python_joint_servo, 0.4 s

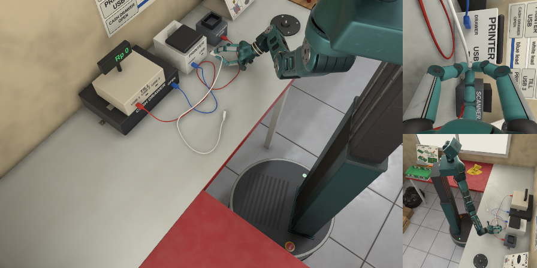R joints 68 30 46 48 -92 -63, 457 -344 854, 98 14 -16, 21 -55 81, 3, tips 0 -12 151, 11 6 151, -5 3 150. Torso joints 689. Base. Camera 163 625 1918, 19 -46 -87, -95 -32 -3
arm.servo_j([1.190, 0.521, 0.806, 0.835, -1.605, -1.094])
arm.gripper.move(0.003)
arm.move_thumb(0.000, -0.012, 0.151)
arm.move_index(0.011, 0.006, 0.151)
arm.move_middle(-0.005, 0.003, 0.150)
torso.move(0.689)
base.move(0.000, 0.000, 0.000)

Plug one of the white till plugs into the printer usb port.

arm.servo_j([1.177, 0.517, 0.810, 0.834, -1.595, -1.085])
arm.gripper.move(0.001)
arm.move_thumb(0.001, 0.000, 0.144)
arm.move_index(-0.003, -0.007, 0.141)
arm.move_middle(-0.002, 0.000, 0.148)
